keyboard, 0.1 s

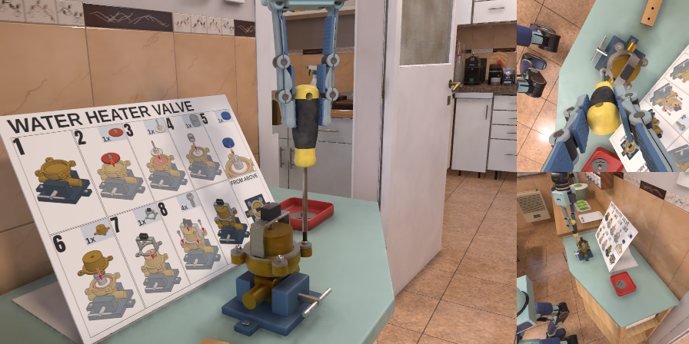R 57 52 550, 0 100 0, -98 0 -21, 31. Base. Camera 1157, -1 23 97, 100 3 0

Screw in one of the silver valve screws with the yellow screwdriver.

> a1 e13 x9
